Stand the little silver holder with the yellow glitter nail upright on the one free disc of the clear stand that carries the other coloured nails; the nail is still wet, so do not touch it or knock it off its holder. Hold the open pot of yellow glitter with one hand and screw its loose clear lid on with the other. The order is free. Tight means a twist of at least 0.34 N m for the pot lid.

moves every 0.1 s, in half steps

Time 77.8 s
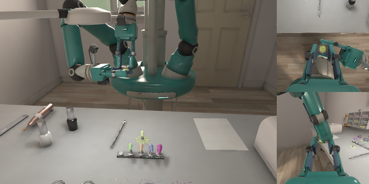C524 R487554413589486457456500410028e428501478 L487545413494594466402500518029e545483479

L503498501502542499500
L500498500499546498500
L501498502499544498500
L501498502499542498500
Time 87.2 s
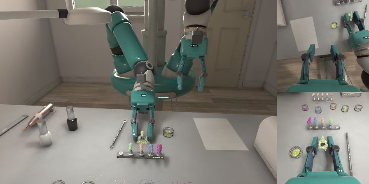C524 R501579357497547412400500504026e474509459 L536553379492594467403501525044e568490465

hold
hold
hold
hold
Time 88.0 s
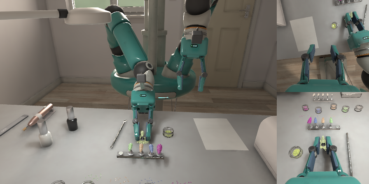C524 R501579357497546412400500503014e473509459 L536553379492594467403501525044e568490465

hold
R498500501502500499497
hold
hold
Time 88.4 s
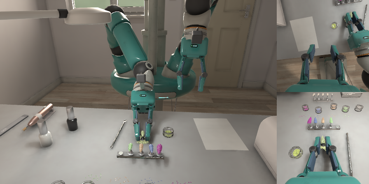C524 R501579357497547412400500503013e473509459 L536553379492594467403501525044e568490465

R501500502500500500496
R501500502500500500509
R501500502500500500490
hold
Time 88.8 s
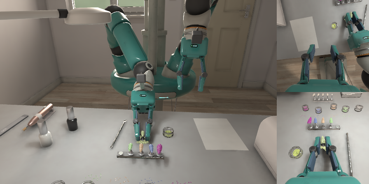C524 R501579357497546412400500503013e473510459 L536553379492594467403501525044e568490465

R501500502500500500509
R501500502500500500490
R501500502502500499494
R501500502502500499497
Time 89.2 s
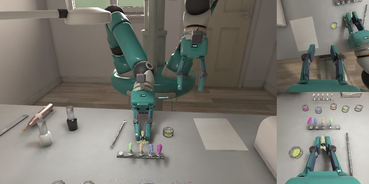C524 R501579357497547412400500503013e473510459 L536553379492594467403501525044e568490465

hold
R501500502500500500494
R501500502500500500494
R501500502500500500494
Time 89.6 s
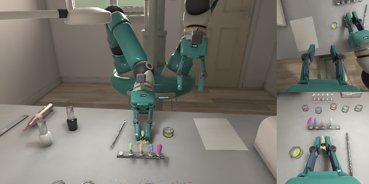C524 R501579357497546411400500503012e473510459 L536553379492594467403501525044e568490465

R501500502500500500510
R501500502500500500506
R498500501
hold
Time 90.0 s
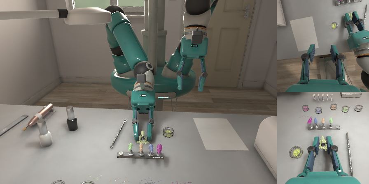C524 R501579357497546411400500503018e473510459 L536553379492594467403501525044e568490465

hold
R501498502
hold
R500496504
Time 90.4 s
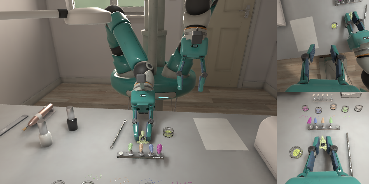C524 R501579357497546411400500503018e473509459 L536553379492594467403501525044e568490465

hold
hold
R500498500
hold
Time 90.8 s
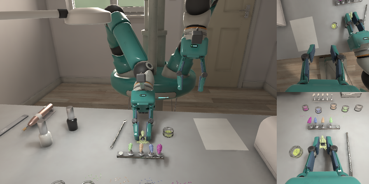C524 R501579357497546411400500503018e473509459 L536553379492594467403501525044e568490465

R501500502500500500494
hold
hold
hold
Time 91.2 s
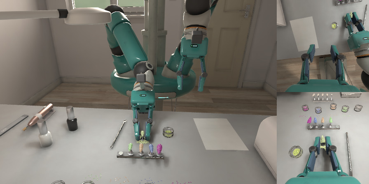C524 R501579357497546411400500503014e473509459 L536553379492594467403501525044e568490465

hold
hold
hold
hold
